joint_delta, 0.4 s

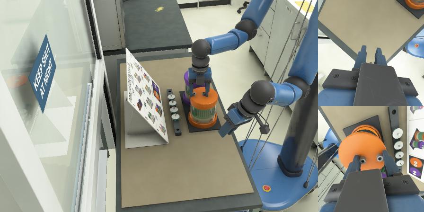R joints -38 37 67 0 -104 -44, 522 136 169, 0 0 -100, 99 -14 0, 58. L joints 39 16 108 25 -111 -90, 486 435 220, 38 -20 -90, -84 -48 -25, 25. Torso joints 832. Base. Camera 766 1216 1026, -4 -77 -64, -99 10 -5

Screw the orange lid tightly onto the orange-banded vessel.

R504485500499510680490 L499504494499501500500 T499 B500500500
